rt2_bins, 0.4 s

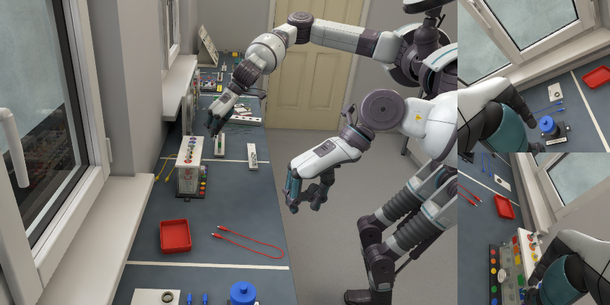R 810 48 191, 28 -12 -95, 54 84 5, 0, tips 22 43 153, 25 69 155, 9 54 84. L 525 626 307, 0 1 -100, -93 -38 0, 15, tips 22 -34 153, 23 -83 155, 9 -54 93. Base. Camera 643 1279 777, 8 -88 -48, -99 -11 4

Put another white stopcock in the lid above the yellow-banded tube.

0 169 178 148 129 128 127 255 128 128 128 128 128 128 128 128 128 128 128 128 128 128 128 224 128 128 128 128 128 128 128 128 128 128 128 128
